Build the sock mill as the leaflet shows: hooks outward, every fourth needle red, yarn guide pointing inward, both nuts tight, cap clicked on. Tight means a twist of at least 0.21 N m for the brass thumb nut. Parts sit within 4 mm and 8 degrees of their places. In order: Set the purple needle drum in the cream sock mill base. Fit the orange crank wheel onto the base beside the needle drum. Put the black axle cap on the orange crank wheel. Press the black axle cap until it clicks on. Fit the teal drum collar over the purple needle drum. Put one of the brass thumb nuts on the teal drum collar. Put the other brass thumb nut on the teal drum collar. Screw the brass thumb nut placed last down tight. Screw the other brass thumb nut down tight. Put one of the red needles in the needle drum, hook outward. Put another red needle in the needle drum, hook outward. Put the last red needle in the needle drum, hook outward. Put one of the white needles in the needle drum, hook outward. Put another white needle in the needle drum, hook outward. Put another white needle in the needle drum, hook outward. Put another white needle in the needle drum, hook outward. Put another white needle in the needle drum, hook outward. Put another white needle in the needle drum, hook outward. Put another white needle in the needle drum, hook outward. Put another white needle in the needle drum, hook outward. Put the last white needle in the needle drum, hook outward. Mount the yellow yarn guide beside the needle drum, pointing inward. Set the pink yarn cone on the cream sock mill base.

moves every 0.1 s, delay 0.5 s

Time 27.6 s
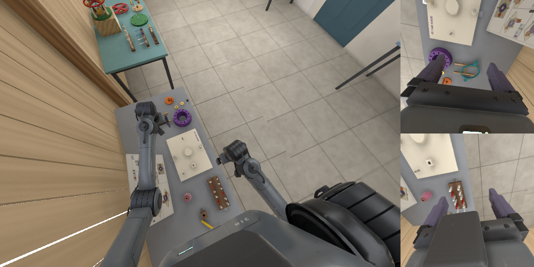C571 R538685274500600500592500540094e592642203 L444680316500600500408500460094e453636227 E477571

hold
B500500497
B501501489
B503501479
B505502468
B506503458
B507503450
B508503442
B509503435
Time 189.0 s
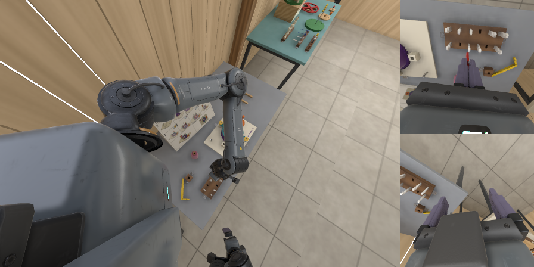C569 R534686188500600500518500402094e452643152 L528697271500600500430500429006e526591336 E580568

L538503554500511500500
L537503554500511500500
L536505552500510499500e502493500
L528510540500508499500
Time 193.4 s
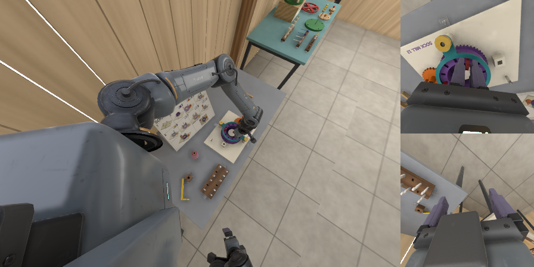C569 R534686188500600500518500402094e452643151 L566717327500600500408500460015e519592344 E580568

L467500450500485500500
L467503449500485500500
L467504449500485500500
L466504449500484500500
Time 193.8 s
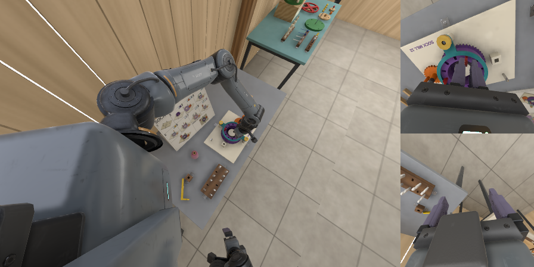C569 R534686188500600500518500402094e452643151 L565709325500600501409501458014e517587348 E580568

L467504449500484500500
L469505452500486500500
L477510463499489500500
L485513476499492501500
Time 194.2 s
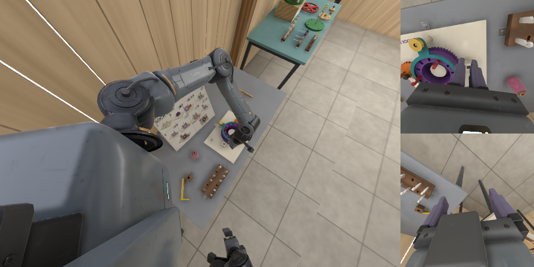C569 R534686188500600500518500402094e452643151 L551709303500600501420501439017e516592347 E580568

L492509490
L498503497
hold
hold
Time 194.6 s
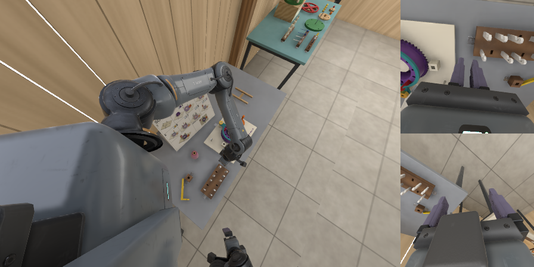C569 R534686188500600500518500402094e452643151 L537711281501600501436501423017e518601340 E580568

L500512500e501503496
L500523501500500499483e500508493
L500517500
L500505500
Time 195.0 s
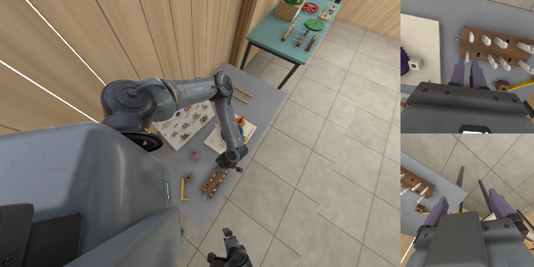C569 R534686188500600500518500402094e452643151 L534715277500600500440500420017e519604337 E580568

hold
hold
hold
hold
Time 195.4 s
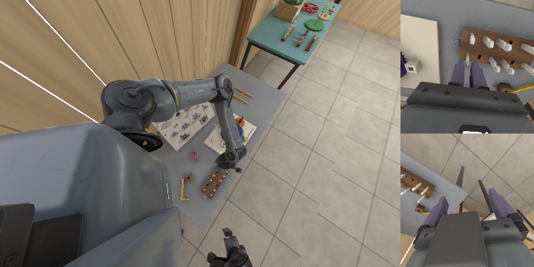C569 R534686188500600500518500402094e452643151 L534721277500600500440500420017e519606335 E580568

hold
L500484500
L501468503500498500500
L506463516500489500500
L511466529500478501500
L515475542500468501500
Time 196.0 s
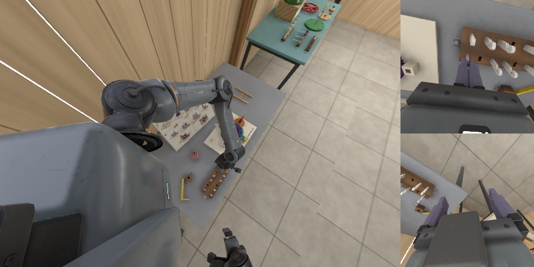C569 R534686188500600500518500402094e452643151 L534721277501600500440501420006e519606335 E580568

L518485551500460500500
L520493557500456500500
L521497558500455500500
L522499558500454500500
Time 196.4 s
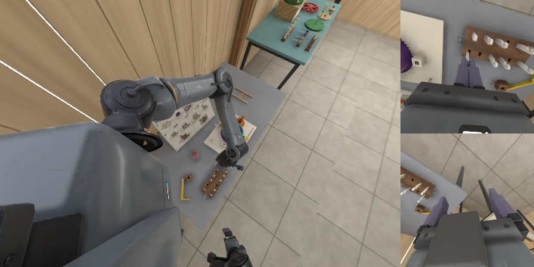C569 R534686188500600500518500402094e452643152 L536708282501600500450500413006e516598344 E580568

L521499558500454500500e485493512
L521498559500454500500e489493509
L522498559501454500500
L521499558501455500500
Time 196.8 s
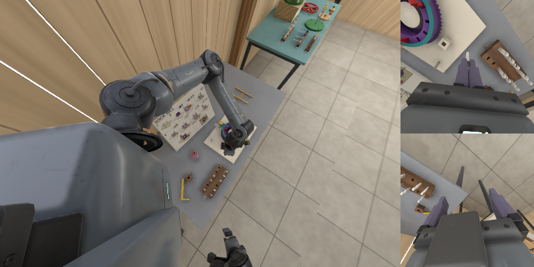C569 R534686188500600500518500402094e452643152 L544702305500600500510500401006e504593355 E580568

L520500554500457500500
L515505543500466500500
L510510528501478500500
L505509512501489500500
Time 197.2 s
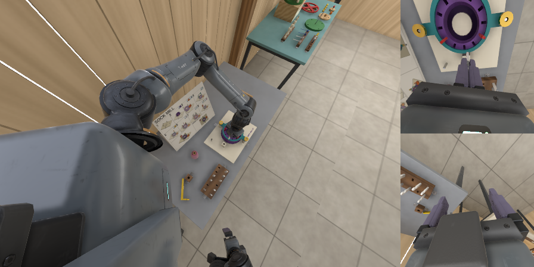C569 R534686188500600500518500402094e452643151 L554701331500600500573500432006e499591359 E580568

L502503503
hold
hold
L500504500500501499500
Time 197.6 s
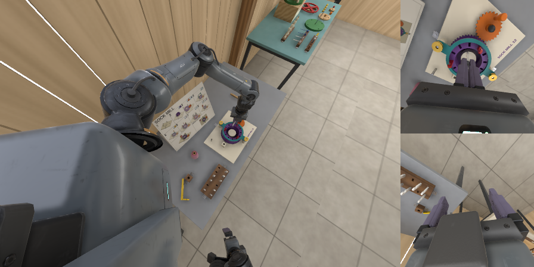C569 R534686188500600500518500402094e452643151 L561703353499600500599501483006e501593358 E580568

L500508500
L500509499
L501509499
L500513500
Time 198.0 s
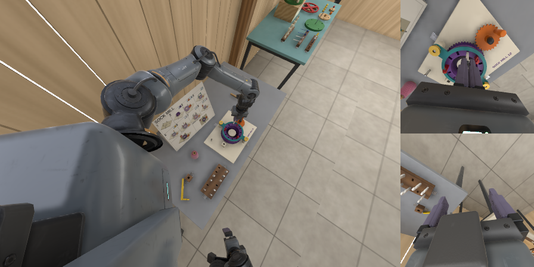C569 R534686188500600500518500402094e452643151 L562704355499600500599501489006e501594357 E580568

L500518500
L500520500
L500518500
L500510501
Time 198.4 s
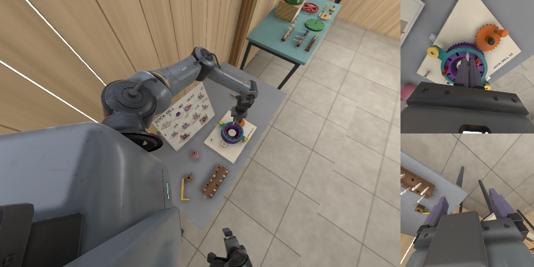C569 R534686188500600500518500402094e452643151 L562707354500600500599500488006e502595356 E580568

hold
hold
L500500500
hold
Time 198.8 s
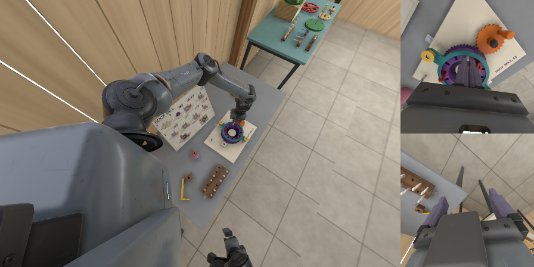C569 R534686188500600500518500402094e452643151 L562715354500600500599500488005e504600352 E580568

hold
L500500500500501500510
L500500500500501500509
hold
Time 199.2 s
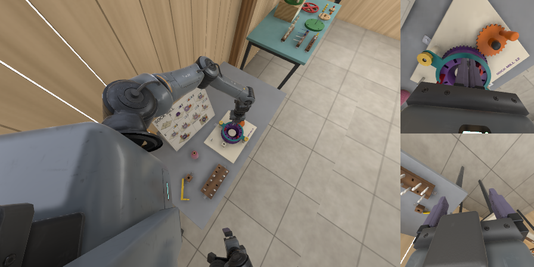C569 R534686188500600500518500402094e452643151 L562717355500600500599500488005e504601352 E580568

hold
hold
hold
L500499500
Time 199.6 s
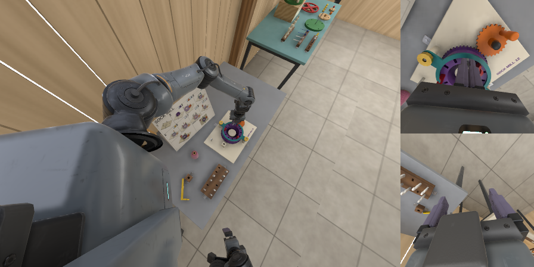C569 R534686188500600500518500402094e452643151 L562717355500600500599500487005e504601352 E580568

L500489499
L500476496500502500500
L496476481500514500500
L490487458500530500503e497487508
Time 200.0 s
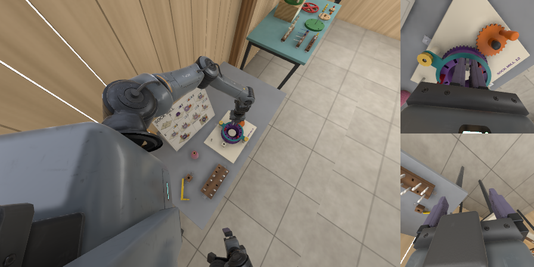C569 R534686188500600500518500402094e452643151 L562717355500600500599500487014e504600352 E580568

L487497443500539500500
L487500439500542500500
L487501440500543501500
L487501439500543501500
